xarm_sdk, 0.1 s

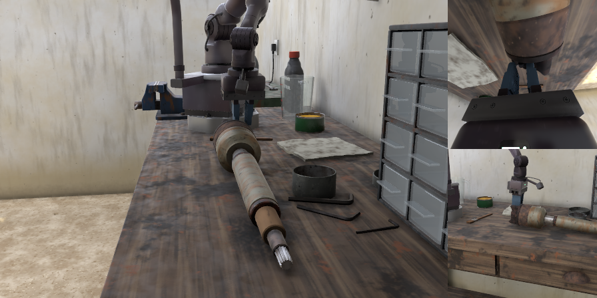R 222 -354 980, -7 6 -100, -85 -53 2, 17. Camera 626 -1290 1169, -42 87 -25, 90 43 -2
arm.set_servo_cartesian([222.4, -354.1, 979.9, 178.6, 4.8, -57.8])
arm.set_gripper_position(155)

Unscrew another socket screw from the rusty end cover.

arm.set_servo_cartesian([223.1, -353.0, 977.6, 170.6, 5.0, -57.8])
arm.set_gripper_position(30)
